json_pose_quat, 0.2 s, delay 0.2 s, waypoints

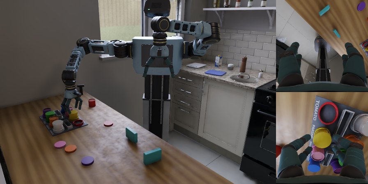R 292 -516 81, 0 -2 -100, 85 -52 1, 55, tips 19 -35 130, 19 36 131, -19 37 131, -19 -36 130. L 485 18 379, 0 0 -100, 0 -100 0, 112, tips 19 66 131, 19 -66 131, -19 -66 131, -19 66 131. Base. Camera 1446 31 648, -93 -11 -35, -11 99 0
{"right": {"position": [0.292, -0.516, 0.081], "rotation": [0.008, 0.872, 0.489, -0.003], "gripper": 0.055, "thumb": [0.019, -0.035, 0.130], "index": [0.019, 0.036, 0.131], "middle": [-0.019, 0.037, 0.131], "ring": [-0.019, -0.036, 0.130]}, "left": {"position": [0.485, 0.018, 0.379], "rotation": [0.001, -1.000, 0.000, 0.001], "gripper": 0.112, "thumb": [0.019, 0.066, 0.131], "index": [0.019, -0.066, 0.131], "middle": [-0.019, -0.066, 0.131], "ring": [-0.019, 0.066, 0.131]}, "base": [0.000, 0.000, 0.000]}

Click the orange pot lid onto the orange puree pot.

{"right": {"position": [0.292, -0.515, 0.109], "gripper": 0.068, "thumb": [0.019, -0.042, 0.131], "index": [0.019, 0.043, 0.131], "middle": [-0.019, 0.043, 0.131], "ring": [-0.019, -0.042, 0.131]}, "left": {"position": [0.485, 0.018, 0.378]}}
